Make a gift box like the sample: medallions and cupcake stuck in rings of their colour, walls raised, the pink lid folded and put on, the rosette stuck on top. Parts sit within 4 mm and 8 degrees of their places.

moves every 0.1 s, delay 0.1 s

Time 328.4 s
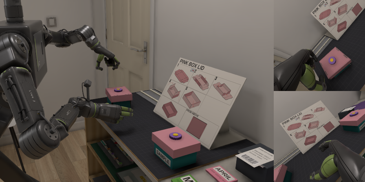C519 R482624535533543584593501463082t515498625i523596625m506595625r490541566l479539560e432602429 L463597605500600500401500483030t516484607i516422607m506456574r490460566l478460559e391564660

L500499499
hold
L500499499
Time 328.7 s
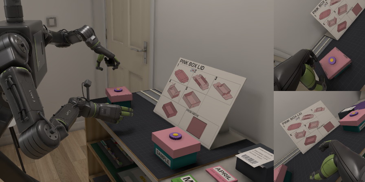C519 R482624535533543584593501463082t515498625i523596625m506595625r490541566l479539560e432602429 L463597605500600500401500483030t516484607i516422607m506456574r490460566l478460559e392564660

hold
hold
L499499499
done
